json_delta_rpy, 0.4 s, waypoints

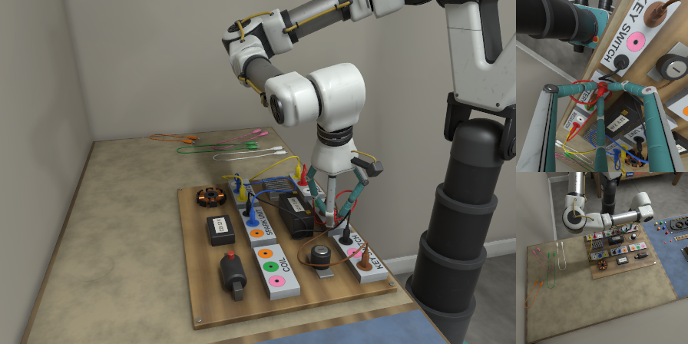R 293 -108 38, -24 -16 -96, 93 -31 -18, 26, tips 0 -18 198, 14 12 198, -21 8 199. Base. Camera 785 384 474, -48 -76 -44, -85 53 0

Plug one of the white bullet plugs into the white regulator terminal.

{"arm": {"position": {"x": -0.7, "y": 0.0, "z": 9.9}, "grip": 0.16, "thumb": {"thumb_x": 0.0, "thumb_y": -4.0, "thumb_z": 2.0}, "index": {"index_x": 1.8, "index_y": -2.8, "index_z": 1.9}, "middle": {"middle_x": 1.2, "middle_y": 1.6, "middle_z": 0.2}}, "base": {"forward": 0.0, "left": 0.1, "turn_left": 0.0}}
